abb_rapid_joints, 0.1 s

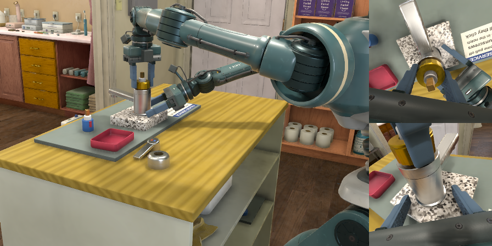R joints 83 -17 -118 38 -16 10 -61, 600 266 57, 40 81 -43, 89 -45 0, 81. L joints 104 30 -107 52 -74 89 -166, 608 284 144, 0 0 -100, -10 -100 0, 48. Torso joints 334. Base. Camera -462 952 442, 74 -59 -32, -61 -79 3
T_ROB_R: MoveAbsJ [83.5,-17.4,-117.9,38.5,-16.0,9.8,-60.6], vmax, fine, tool0;
T_ROB_R: g_MoveTo 81.0;
T_ROB_L: MoveAbsJ [103.5,30.4,-106.9,52.2,-74.5,89.4,-165.6], vmax, fine, tool0;
T_ROB_L: g_MoveTo 48.0;
Set_torso [334.1];
Set_base [0.0,0.0,0.0];

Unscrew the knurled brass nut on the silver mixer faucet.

T_ROB_R: MoveAbsJ [82.8,-18.6,-119.5,36.5,-16.0,11.1,-59.9], vmax, fine, tool0;
T_ROB_L: MoveAbsJ [103.3,30.1,-106.9,51.2,-74.5,89.5,-166.2], vmax, fine, tool0;
T_ROB_L: g_MoveTo 38.0;
Set_base [-0.1,0.1,0.0];
